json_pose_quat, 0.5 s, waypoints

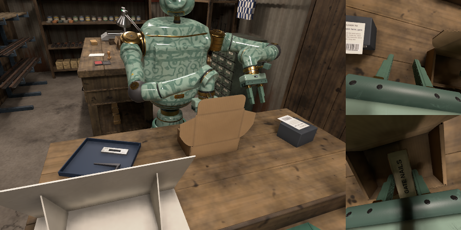R 513 -27 102, 13 -1 -99, -6 -100 0, 40. L 514 228 180, 58 -2 -81, -4 -100 0, 44. Base. Camera 1201 -440 583, -82 31 -48, 35 94 2
{"right": {"position": [0.513, -0.027, 0.102], "rotation": [0.002, 0.997, -0.029, 0.066], "gripper": 0.040}, "left": {"position": [0.514, 0.228, 0.180], "rotation": [0.007, 0.952, -0.018, 0.305], "gripper": 0.044}, "base": [0.000, 0.000, 0.000]}

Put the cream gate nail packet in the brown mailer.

{"right": {"position": [0.525, 0.037, 0.037], "rotation": [-0.005, 0.998, -0.013, 0.066], "gripper": 0.037}, "left": {"position": [0.513, 0.229, 0.179]}}
